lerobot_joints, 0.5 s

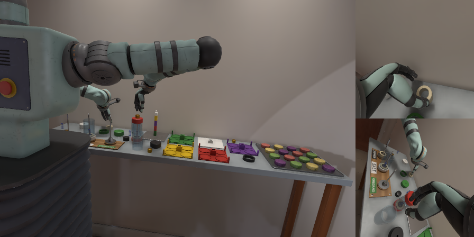R joints 52 99 -57 136 91 -46 31, 369 -256 1046, 0 0 -100, 77 64 0, 16, tips 12 25 104, 20 54 105, 5 54 105. L joints 79 15 -88 64 65 -87 159, 601 4 909, 26 -24 -94, -68 -73 -1, 55, tips 13 -5 105, 20 -73 106, 5 -74 105. Torso joints 317. Base. Camera -522 -515 1244, 97 9 -24, 11 -99 8
{"right_j1.pos": 52.2, "right_j2.pos": 98.8, "right_j3.pos": -57.0, "right_j4.pos": 136.2, "right_j5.pos": 91.2, "right_j6.pos": -45.7, "right_j7.pos": 31.4, "right_grip.pos": 20, "right_thumb_x.pos": 12.5, "right_thumb_y.pos": 25.0, "right_thumb_z.pos": 104.3, "right_index_x.pos": 20.2, "right_index_y.pos": 53.8, "right_index_z.pos": 105.3, "right_middle_x.pos": 5.2, "right_middle_y.pos": 53.9, "right_middle_z.pos": 105.1, "left_j1.pos": 79.5, "left_j2.pos": 15.4, "left_j3.pos": -88.4, "left_j4.pos": 63.6, "left_j5.pos": 65.2, "left_j6.pos": -87.2, "left_j7.pos": 159.1, "left_grip.pos": 69, "left_thumb_x.pos": 12.8, "left_thumb_y.pos": -5.4, "left_thumb_z.pos": 104.7, "left_index_x.pos": 19.8, "left_index_y.pos": -73.3, "left_index_z.pos": 105.7, "left_middle_x.pos": 5.2, "left_middle_y.pos": -73.6, "left_middle_z.pos": 105.2, "t1.pos": 317.0, "forward.pos": 0.0, "left.pos": 0.0, "turn_left.pos": 0.0}

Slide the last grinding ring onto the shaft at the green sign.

{"right_j1.pos": 52.2, "right_j2.pos": 98.8, "right_j3.pos": -57.0, "right_j4.pos": 136.2, "right_j5.pos": 91.2, "right_j6.pos": -45.6, "right_j7.pos": 31.3, "right_grip.pos": 20, "right_thumb_x.pos": 12.6, "right_thumb_y.pos": 25.6, "right_thumb_z.pos": 104.3, "right_index_x.pos": 20.1, "right_index_y.pos": 53.0, "right_index_z.pos": 105.3, "right_middle_x.pos": 5.2, "right_middle_y.pos": 54.5, "right_middle_z.pos": 105.1, "left_j1.pos": 78.4, "left_j2.pos": 12.8, "left_j3.pos": -88.3, "left_j4.pos": 59.2, "left_j5.pos": 64.2, "left_j6.pos": -86.6, "left_j7.pos": 161.2, "left_grip.pos": 69, "left_thumb_x.pos": 12.9, "left_thumb_y.pos": -5.2, "left_thumb_z.pos": 104.7, "left_index_x.pos": 19.9, "left_index_y.pos": -73.4, "left_index_z.pos": 105.5, "left_middle_x.pos": 5.3, "left_middle_y.pos": -74.2, "left_middle_z.pos": 105.2, "t1.pos": 317.0, "forward.pos": 0.0, "left.pos": -0.1, "turn_left.pos": 0.0}
